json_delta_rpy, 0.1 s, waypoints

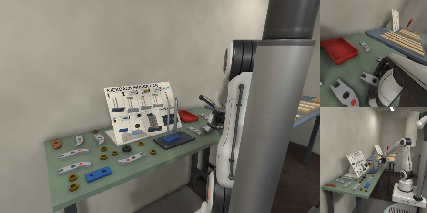R 488 -404 -3, 31 14 -94, 30 -95 -4, 24, tips 24 34 154, 24 97 155, 9 62 105, -14 57 94, -30 56 85. Base. Camera -156 380 451, 79 -53 -30, -55 -84 2

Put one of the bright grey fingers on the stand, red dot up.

{"arm": {"position": {"x": -0.6, "y": 1.2, "z": -3.5}, "rotation": {"roll": 0.4, "pitch": 0.1, "yaw": -0.1}, "grip": 0.20, "thumb": {"thumb_x": -0.4, "thumb_y": -0.5, "thumb_z": 0.3}, "index": {"index_x": -2.1, "index_y": 5.9, "index_z": 4.0}, "middle": {"middle_x": 0.0, "middle_y": 0.0, "middle_z": 0.1}, "ring": {"ring_x": -0.1, "ring_y": 0.0, "ring_z": 0.0}, "little": {"little_x": 0.4, "little_y": 0.0, "little_z": 0.1}}, "base": {"forward": -0.2, "left": 0.0, "turn_left": 0.0}}
